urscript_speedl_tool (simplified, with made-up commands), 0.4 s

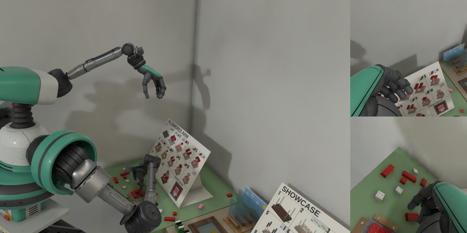R -155 829 1142, -5 99 8, -49 -10 86, 38, tips 15 11 124, 15 83 125, 6 44 74, -10 40 66, -21 40 59. L -79 379 1146, 5 94 -35, -91 -10 -40, 45, tips 15 -17 124, 21 -77 125, 4 -77 125, -13 -77 122, -28 -80 109. Base. Camera 878, 1 38 92, 100 -3 0

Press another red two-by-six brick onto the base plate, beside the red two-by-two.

right: speedl(in_tool([-0.003, -0.022, 0.041, 0.00, -0.02, 0.00]), a=5)
right: rq_move(155)
right: set_thumb([0.000, 0.000, 0.000])
right: set_index([0.000, 0.000, 0.000])
right: set_middle([0.000, 0.000, 0.000])
right: set_ring([0.000, 0.000, 0.000])
right: set_little([0.000, -0.003, 0.003])
left: speedl(in_tool([0.000, 0.000, 0.000, 0.00, 0.00, 0.00]), a=5)
left: rq_move(135)
left: set_thumb([0.000, 0.000, 0.000])
left: set_index([0.000, 0.000, 0.000])
left: set_middle([0.000, 0.000, 0.000])
left: set_ring([0.000, 0.000, 0.000])
left: set_little([0.000, 0.000, 0.000])
set_base([0.000, 0.000, 0.000])
